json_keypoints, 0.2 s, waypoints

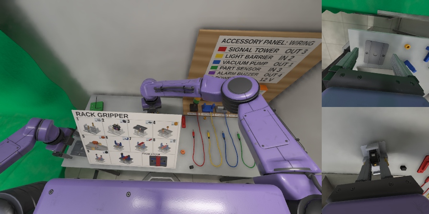R 484 59 897, -3 0 -100, 20 -98 0, 26. L 286 435 899, 0 0 -100, 100 -10 0, 94. Base. Head 1 58. Camera 119 2 1537, 54 1 -84, 3 -100 0
{"right": {"points": [487.3, 59.4, 1016.8, 479.5, 81.6, 896.9, 488.8, 36.6, 896.8]}, "left": {"points": [286.2, 435.8, 1018.5, 342.9, 430.1, 898.5, 229.4, 440.9, 898.6]}, "base": [0.0, 0.0, 0.000], "head": [0.026, 1.004]}

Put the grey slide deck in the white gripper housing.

{"right": {"points": [487.5, 59.7, 1026.7, 479.6, 81.8, 906.8, 488.9, 36.8, 906.7]}, "left": {"points": [286.3, 436.4, 1019.3, 343.1, 427.6, 899.5, 229.6, 438.4, 899.2]}}
